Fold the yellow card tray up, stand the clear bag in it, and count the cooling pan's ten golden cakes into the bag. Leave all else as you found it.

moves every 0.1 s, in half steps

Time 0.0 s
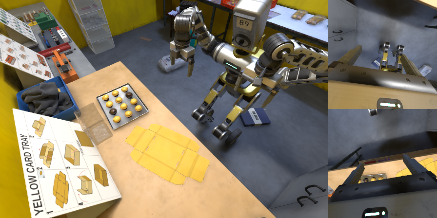C552 R514624408500600500564500423110e532591474 L580622357500600500436500577110e646595364

hold
R500498500 L500498500
R500490500e500490500 L500490500e500490500
R500480500e500480500 L500480500e500480500
R500472500e500470500 L500472500e500470500
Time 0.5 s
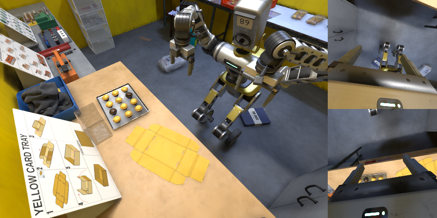C552 R514622408500600500564500423110e532589474 L580619357500600500436500577110e646593364

R500466500e500464500 L500464500e500464500
R500456500e500460500 L500456500e498460500
R500448500e502460496 L500450500e496456502
R500452500e502460496 L500452500e498456504
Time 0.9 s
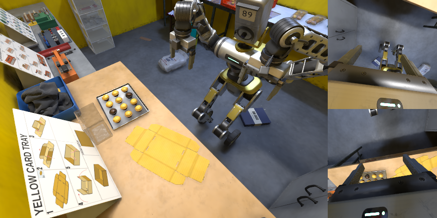C552 R514612408500600500564500423110e532580474 L580610357500600500436500577110e645584364

R500460500e500460500 L500458500e500458502
R500462500e500460500 L500462500e500460500
R500460500e500460500 L500460500e500460500
R500458500e500460500 L500458500e500460500
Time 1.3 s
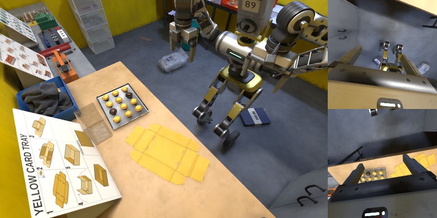C552 R514603408500600500564500423110e532572473 L580600357500600500436500577110e645575365

R500460500e500460500 L500460500e500460500
R500464500e500460500 L500464500e500462498
R500460500e500460500 L500462500e500460500
R500460500e500460500 L500460500e500460500
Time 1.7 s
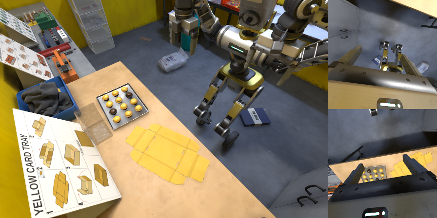C552 R514594408500600500564500423110e532563473 L580592357500600500436500577110e645566365

R500460500e500460500 L500458500e500460500
R500460500e500460500 L500460500e500460500
R500460500e500460500 L500460500e500460500
R500462500e500460500 L500462500e500460500
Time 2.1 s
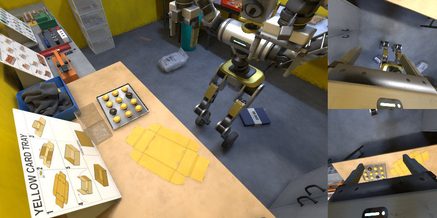C552 R514585408500600500564500423110e532554473 L580582357500600500436500577110e645557365

R500460500e500460500 L500462500e500460500
R500460500e500460500 L500460500e500460500
R500462500e498460500 L500460500e500460500
R500460500e500460500 L500460500e500460500
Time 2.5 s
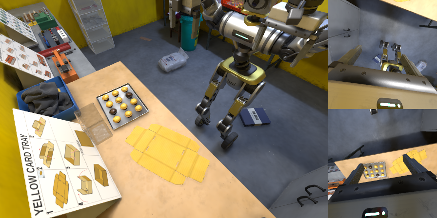C552 R514577408500600500564500423110e532545473 L580574357500600500436500577110e645548365

R500460500e500460500 L500460500e500460500
R500462500e500460500 L500462500e500460498
R500460500e500460500 L500462500e500460500
R500460500e500460500 L500460500e500460500
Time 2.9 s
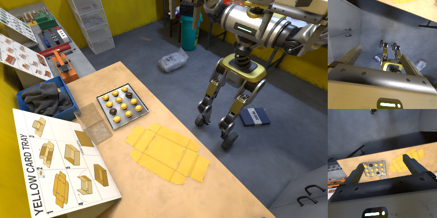C552 R514568408500600500564500423110e532536473 L580565357500600500436500577110e645539365

R500464500e498460502 L500464500e502462498
R500474500e496460506 L500474500e504464494
R500484500e498472504 L500484500e504476496
R500492500e500490502 L500492500
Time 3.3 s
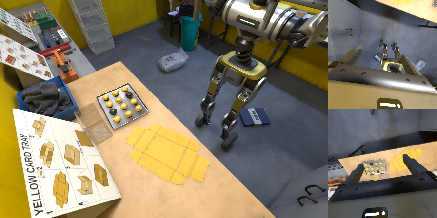C552 R514562408500600500564500423110e532528474 L580559357500600500436500577110e646532364

hold
hold
hold
hold
B505500502
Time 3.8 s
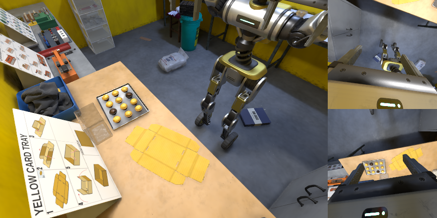C552 R514561408500600500564500423110e532528474 L580559357500600500436500577110e646532364

B514500507
B526500512
B537501517
B547501521
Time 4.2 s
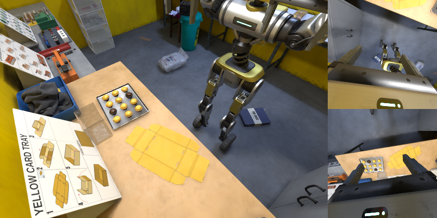C552 R509561398500600500566500425110e524528465 L576558350500600500434500575110e641532358

B554501525
B560501528
B563502529
R500500496 B564502530
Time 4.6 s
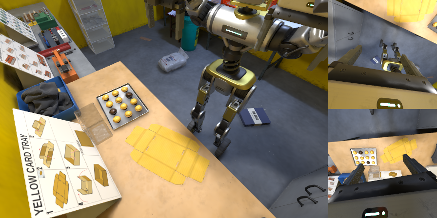C552 R495561372500600500572500431110e505528440 L566559329500600500428500569110e631532344

B563502529
B559501527
R500500502 B553501525
B546501522
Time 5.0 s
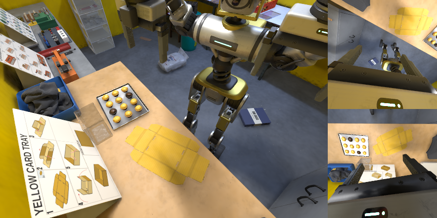C552 R484562344500600500578500437110e488528413 L558559307500600500422500563110e621532328

B537501517
R502498502 B527501512
B515500507
hold
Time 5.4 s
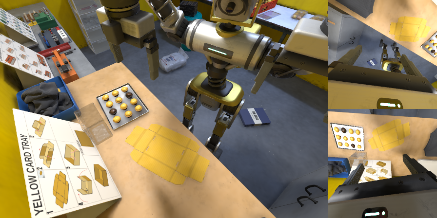C552 R479562330500600500580500440110e481528399 L555559297500600501420500560110e617532320

hold
R502498504
hold
hold
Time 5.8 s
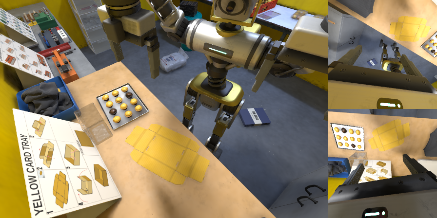C552 R480561331500600500580500440110e481528400 L555559298500600500420500560110e618532320

hold
hold
hold
hold
L502500498500498502500
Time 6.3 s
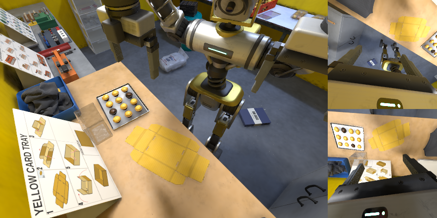C552 R479561331500600500580500440110e481528400 L555559297500600500420500560110e617532320

L506498494498498504500
L513494491496496506500
L515494489495494508500
L519494487495492512500e530504508
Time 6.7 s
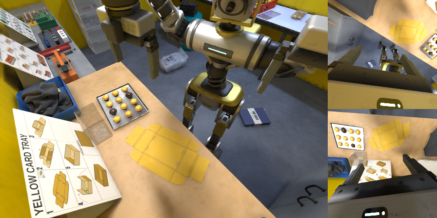C552 R479561331500600500580500440110e481528400 L557558296496600498418498557110e621533320

L523492486493492514500e535506512
L525490484493492516500e539510511
L527492482493490518500e543514509
L530492478491488519500e549518511
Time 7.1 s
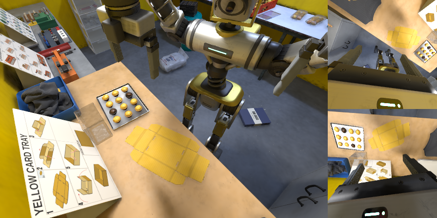C552 R479561331500600500580500440110e481528400 L563556292484598492415490552110e630535323

L534492478491488521500e551524514
L536492478490488523500e555530514
L536494476490488527500e557536512
L532494476492490530500e555542510
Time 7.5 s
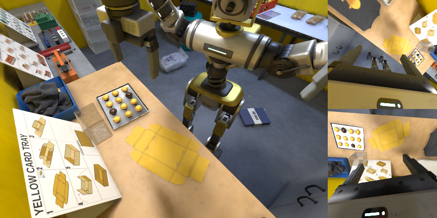C552 R479561331500600500580500440110e481528400 L570554287467593483413478545110e642542325

L530496478492490532500e553548510
L527498480490492533500e554556508
L521498481490494535500e550564505
L515498483491496538500e542570501
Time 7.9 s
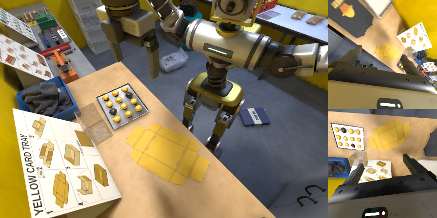C552 R479561331500600500580500440110e481528400 L576554282446580475419458542110e654554327

L507498486491498538500e534576494
L495496490489500539500e527580490
L484492495489502543500e517582485
L474486502489506543500e507588478
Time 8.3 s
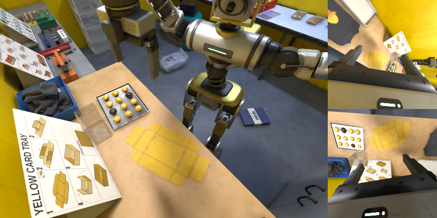C552 R479561331500600500580500440110e481528400 L575553280424558470435438545110e660572325

L463480508489510543500
L451478509487512541500
L442480502481506537500e476564464
L439492486478498525500e472544466
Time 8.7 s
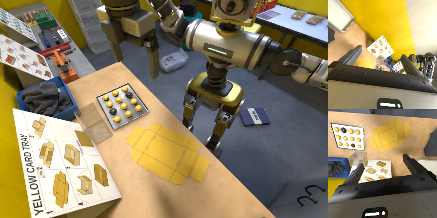C552 R479561331500600500580500440110e481528400 L565549281409528471460427556110e657588318

L440502474477492514500e480520477
L446512470476488506500e485508483
L450514475474490504500e489502487
L449514483472494506500e489504489
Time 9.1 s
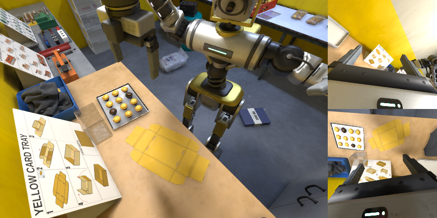C552 R479561331500600500580500440110e481528400 L552550276409515461461436566110e653591314

L446514494470498506500e489500489
L443518506466500502500e489496489
L443534512457502491500e489498489
L443568508444502474500e489504489
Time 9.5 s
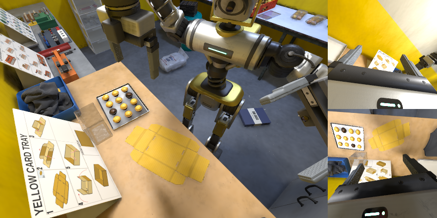C552 R479561331500600500580500440110e481528400 L540555277409504459461457581110e650591311

L448600498431498455500e485510487
L458616493422498443500e481518487
L466620494418498436500e481518487
L472616500418502436500e483518489
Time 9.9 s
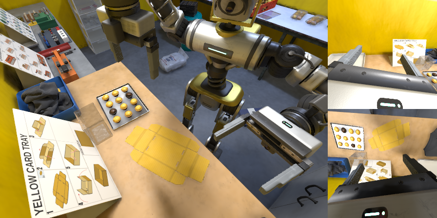C552 R479561331500600500580500440110e481528400 L530579276412513454458525587110e646594308

L476606506418506438500e483518489
L475598510422508445500
L469586514429512455500
L457572517436518466500e469528486
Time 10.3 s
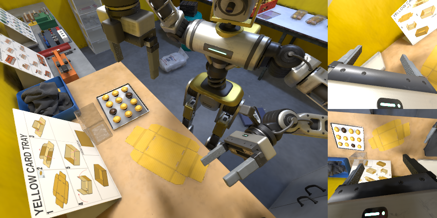C552 R479561331500600500580500440110e481528400 L524601279416518449485582555110e641600306

L440556522441526478500e463526483
L424534533443534488500e453530481
L413518548442542494500e445522476
L407506564440548498500e440512474
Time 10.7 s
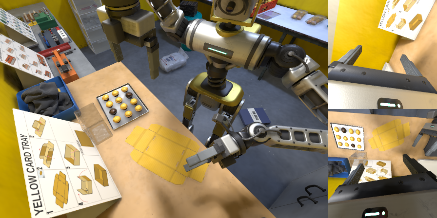C552 R479561331500600500580500440110e481528400 L508609287406508466503599514110e631606302

L410504580436554498500e434506475
L420510591434556496500e436494476
L432522592434556492500
L444540588435554488500
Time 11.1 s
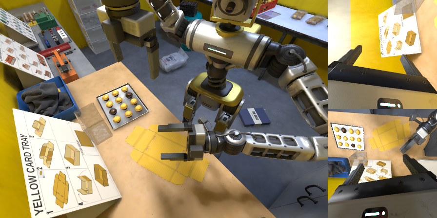C552 R479561331500600500580500440110e481528400 L490612306400503505501593463110e616606297

L458554581435552486500
L471564572437550482500
L480572557439546480500e443476490
L491578541439544478500
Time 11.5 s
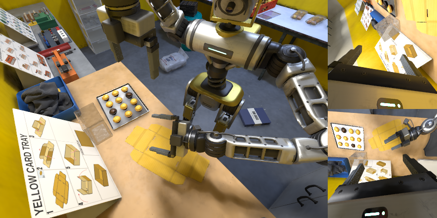C552 R479561331500600500580500440110e481528400 L483626322410525536488565425110e603601294

L500580526443540476500
L505574510447536476500
L510570499449532477500e460478499
L513564487453530479500e462482501
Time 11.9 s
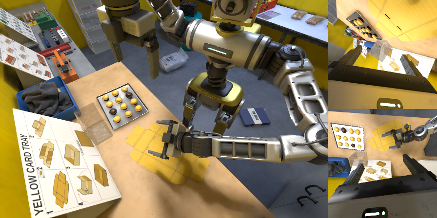C552 R479561331500600500580500440110e481528400 L484643325428556542472533410110e593596294

L515556479457526479500e468480502
L516546475461522479500
L516540473465518482500
L514532471471516484500
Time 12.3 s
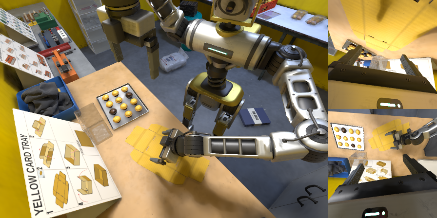C552 R479561331500600500580500440110e481528400 L487654320445576533459510409110e586591294

L514524473477512484500
L510516477481508489500
L507512482484506493500
L505508488488504493500
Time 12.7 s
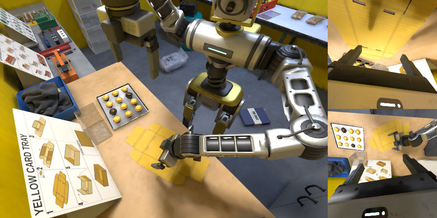C552 R479561331500600500580500440110e481528400 L489658314454585525453500412110e583588295

L502504494
L500500498
hold
hold
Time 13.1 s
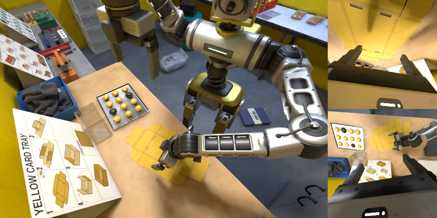C552 R479561331500600500580500440110e481528400 L490659313456587523452499412110e582588295

R508528505500512494460 L500524500500502500460
R517558509501524490460 L500548502500502500460
R519570511501530488460 L500552502500500500460
R521572511501532486464e462512522 L500544500500500500460
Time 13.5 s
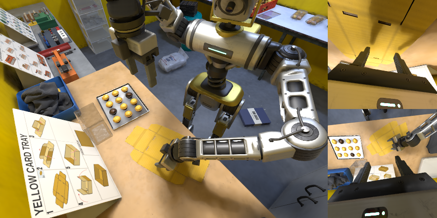C552 R483574333507600500568495427056e476528404 L490668314456587523451499413054e581592295

R523574512501532486500e459518517 L502538500500500500460
R521574511501532486500e457524515 L500530500500500500461
R521572511501532486500e463522514 L500524500500500500500
R519576509503532486500
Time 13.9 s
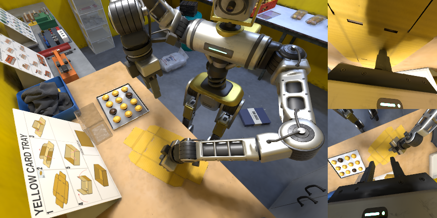C552 R488590336517598497547489413044e467533407 L490670314455586524451499413000e581595296

R520576505503532486500
R518576505501532486500
R518574507501532486500e467526508
R518574507501532486500
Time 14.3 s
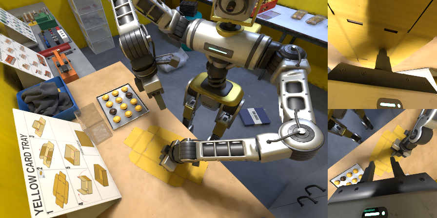C552 R493606338526596493523487404044e461537409 L490670314455586524451499413000e581595296

R518574507501532486500
R518574507501532486500e472532502
R518574505501532486500e470538500
R518574505501532486500e472538496
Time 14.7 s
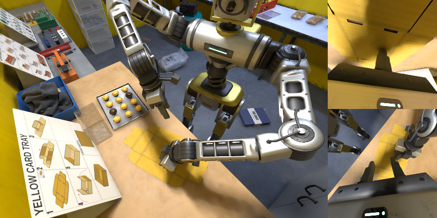C552 R498623340533593486497486401044e455544409 L490670314455586524451499413000e581595296

R518574507503532486500e476536494
R518574507503532486500e476540494
R518574507501532486500e476546492
R518574505501532486500e479546491
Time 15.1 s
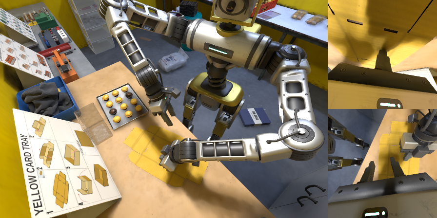C552 R503639342539590478472489405044e450553408 L490670314455586524451499413000e581595296

R516574505501534488500e483544487
R516574505501532488500e487542483
R512572505501522490500e489546481
R506566502500512494500e491548483
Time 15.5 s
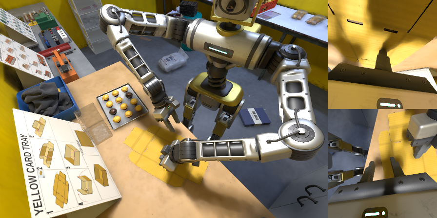C552 R506655343541587471453492412044e447563404 L490670314455586524451499413000e581595296

R500540498e495532490
Re498510498
R496502498
hold
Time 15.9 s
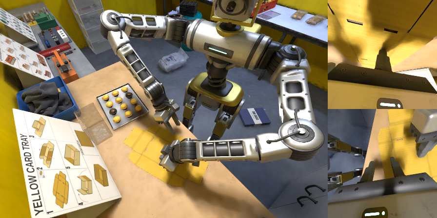C552 R506658343540586470452492413044e446567403 L490670314455586524451499413000e581595296

R496506496
R499528488500502500500e499526488
R499550482498502502500e495552484
R497554484e493558489 L500526494
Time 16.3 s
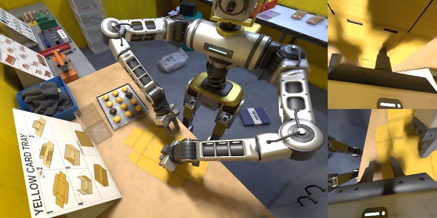C552 R506665341539587469451491413044e446573401 L490670314455586524451499413000e581595296

R497544492498500500500e492554499 L500528494
R494530494e494540504
R494518494e496526504
R495510492e496520506
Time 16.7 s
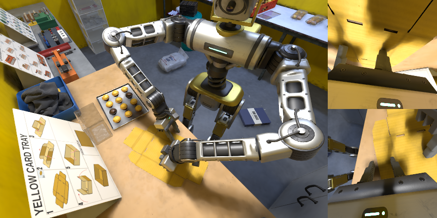C552 R506670340540586468451491413045e444582401 L490670314455586524451498413000e581595296

R493510487e498516502
R489510483e498514502
R487508481e500516500
R487502481e498510504
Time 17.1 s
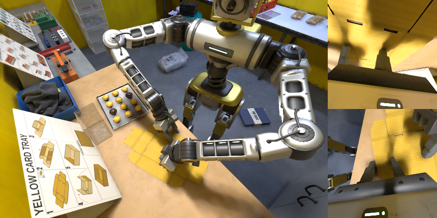C552 R505670339540586470452492413045e443585403 L490670314454586524451498413000e581595296

R493496487e498500504
R495490490e502492498
R495484490e500488502
R495478488
